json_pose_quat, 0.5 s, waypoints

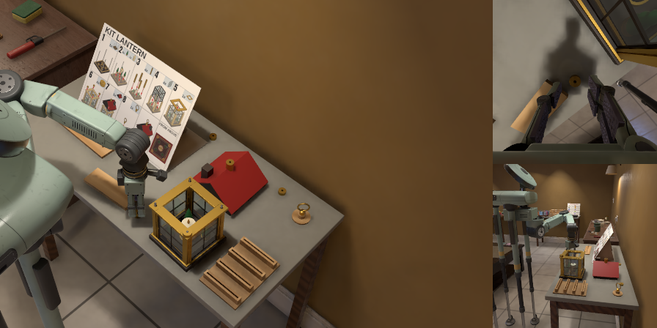R 510 -67 55, 0 0 -100, -81 -59 0, 46. Base. Camera -303 -812 1504, 59 30 -75, 54 -84 8
{"arm": {"position": [0.510, -0.067, 0.055], "rotation": [0.001, -0.892, 0.451, 0.001], "gripper": 0.046}, "base": [0.000, 0.000, 0.000]}

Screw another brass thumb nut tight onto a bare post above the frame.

{"arm": {"position": [0.509, -0.066, 0.020], "gripper": 0.034}}
